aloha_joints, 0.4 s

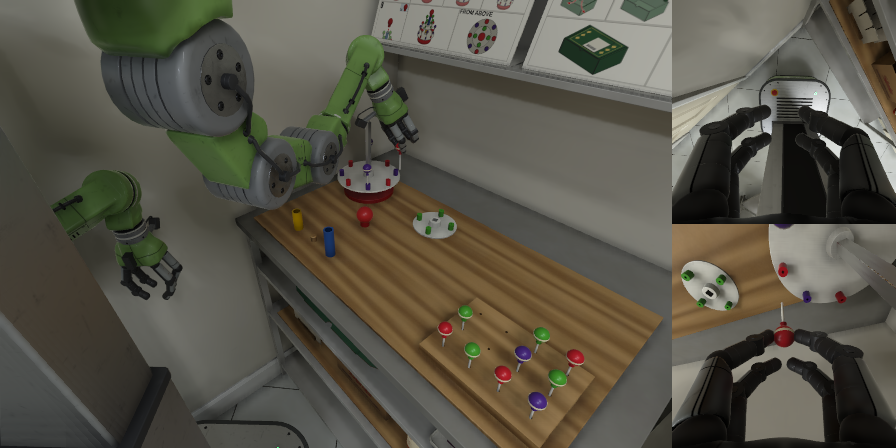R joints 22 27 33 56 121 118 90, 616 -499 183, 17 -42 -89, 92 39 -1, 19, tips 18 -17 147, 18 18 146, -18 10 145, -18 -11 144. L joints -39 -58 60 99 44 -125 172, 242 70 25, 0 0 -100, 0 -100 0, 29, tips 18 23 147, 18 -22 146, -18 -22 146, -18 22 146. Torso joints 728. Base. Camera -320 -386 619, 80 7 -60, 5 -100 -6
[-0.675, -1.014, 1.041, 1.722, 0.761, -2.179, 3.008, 0.23, 0.018, 0.023, 0.147, 0.018, -0.022, 0.146, -0.018, -0.022, 0.146, -0.018, 0.022, 0.146, 0.379, 0.467, 0.568, 0.983, 2.113, 2.059, 1.577, 0.15, 0.018, -0.017, 0.147, 0.018, 0.018, 0.146, -0.018, 0.010, 0.145, -0.018, -0.011, 0.144, 0.728, 0.000, 0.000, 0.000]

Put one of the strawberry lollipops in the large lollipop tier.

[-0.677, -1.015, 1.041, 1.724, 0.761, -2.179, 3.010, 0.23, 0.018, 0.023, 0.147, 0.018, -0.023, 0.147, -0.018, -0.023, 0.147, -0.018, 0.023, 0.147, 0.293, 0.870, 0.261, 0.678, 2.222, 1.803, 1.850, 0.03, 0.018, -0.012, 0.145, 0.018, 0.011, 0.144, -0.018, 0.010, 0.145, -0.018, -0.011, 0.145, 0.728, 0.000, 0.000, 0.000]
